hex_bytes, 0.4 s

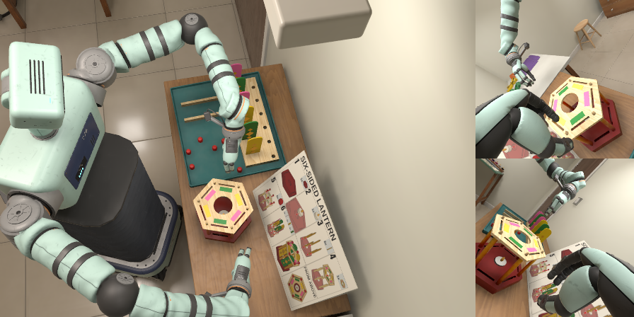R 30 1239 205, 5 95 32, 29 -32 90, 25, tips 13 21 104, 18 58 105, 3 59 105. L -9 1199 492, -1 100 0, 1 0 100, 18, tips 13 -18 105, 13 -61 105, 5 -36 62. Base. Camera 1439, 1 92 39, 100 -2 0

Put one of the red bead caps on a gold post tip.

800800800800800800AF680080080080080080080080080074793F8E980980C46CC66800800800800800800800800800800800800
